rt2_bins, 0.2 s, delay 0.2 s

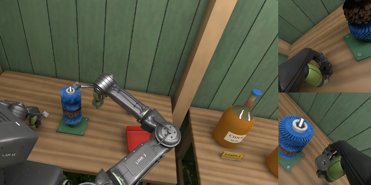R 526 -120 971, 0 1 -100, 95 30 0, 46, tips 15 16 124, 21 77 126, 4 77 126, -12 69 122, -28 71 109. L 453 166 805, 0 0 -100, -98 -22 0, 24, tips 14 -27 124, 27 -66 126, 4 -66 125, -10 -43 56, -22 -42 51. Base. Camera -165 -291 1674, 75 -1 -66, 12 -98 15

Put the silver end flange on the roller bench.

0 128 119 91 128 128 128 173 129 128 129 128 128 128 128 128 128 128 128 128 128 128 128 128 128 128 128 128 128 229 128 128 128 128 128 128 128 128 128 128 128 128 128 128 128 128 128 128
